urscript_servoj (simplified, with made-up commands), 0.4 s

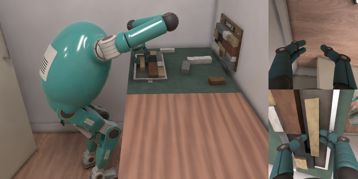R joints 136 52 -88 135 93 -85 -39, 368 -71 842, 20 -11 -97, -84 48 -23, 34, tips 0 -26 145, 12 25 147, -12 25 146. L joints 24 -9 120 54 18 -45 -63, -118 397 248, -3 7 -100, -48 -88 -5, 40, tips 0 29 146, 12 -28 147, -12 -28 147. Torso joints 331. Base. Camera -377 -1408 1484, 40 78 -49, 88 -47 -3
right: servoj([2.3689, 0.9125, -1.5373, 2.3522, 1.6304, -1.4748, -0.6878])
right: rq_move(187)
right: set_thumb([0.000, -0.026, 0.145])
right: set_index([0.012, 0.025, 0.147])
right: set_middle([-0.012, 0.025, 0.146])
left: servoj([0.4128, -0.1512, 2.0917, 0.9378, 0.3087, -0.7892, -1.1071])
left: rq_move(174)
left: set_thumb([0.000, 0.029, 0.146])
left: set_index([0.012, -0.028, 0.147])
left: set_middle([-0.012, -0.028, 0.147])
set_torso([0.331])
set_base([0.000, 0.000, 0.0000])

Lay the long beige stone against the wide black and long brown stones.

right: servoj([2.3909, 0.8915, -1.5725, 2.3560, 1.5596, -1.5313, -0.6593])
right: rq_move(184)
right: set_middle([-0.012, 0.026, 0.146])
